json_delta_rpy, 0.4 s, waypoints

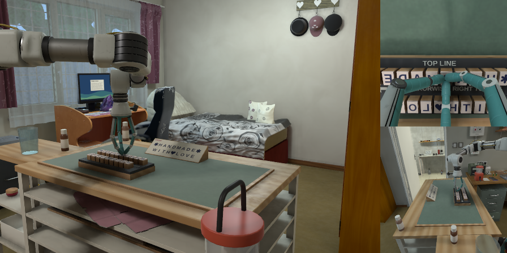R 318 -536 78, 0 0 -100, -96 -29 0, 2, tips 0 -4 201, 8 5 200, -4 7 200. Base. Camera -964 -631 398, 98 -14 -17, -14 -99 0

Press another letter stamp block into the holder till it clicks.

{"arm": {"position": {"x": -4.5, "y": -2.6, "z": -23.8}, "rotation": {"roll": 0.0, "pitch": 0.2, "yaw": 0.0}, "thumb": {"thumb_x": 0.0, "thumb_y": 0.4, "thumb_z": -0.1}, "index": {"index_x": -0.6, "index_y": -0.3, "index_z": -0.1}, "middle": {"middle_x": 0.6, "middle_y": -1.6, "middle_z": -0.3}}, "base": {"forward": 0.0, "left": 0.4, "turn_left": 0.0}}
